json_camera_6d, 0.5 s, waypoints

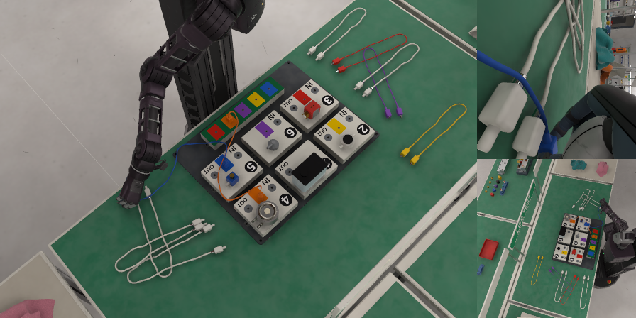R -359 135 1595, -61 38 70, 5 89 -44, 5, tips 13 26 104, 13 49 105, 5 37 57, -8 33 52, -18 33 47. Base. Camera 1486, -5 -44 -90
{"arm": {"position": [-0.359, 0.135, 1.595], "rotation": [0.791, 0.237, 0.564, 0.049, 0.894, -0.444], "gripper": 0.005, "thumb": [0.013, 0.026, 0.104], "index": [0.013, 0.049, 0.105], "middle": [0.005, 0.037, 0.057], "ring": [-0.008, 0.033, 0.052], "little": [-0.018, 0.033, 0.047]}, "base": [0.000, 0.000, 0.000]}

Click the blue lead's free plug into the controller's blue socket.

{"arm": {"position": [-0.361, 0.123, 1.571], "rotation": [0.791, 0.237, 0.564, 0.049, 0.894, -0.444], "gripper": 0.000, "thumb": [0.014, 0.038, 0.100], "index": [0.015, 0.037, 0.100], "middle": [0.005, 0.037, 0.054], "ring": [-0.008, 0.033, 0.049], "little": [-0.018, 0.034, 0.044]}, "base": [0.000, 0.000, 0.000]}
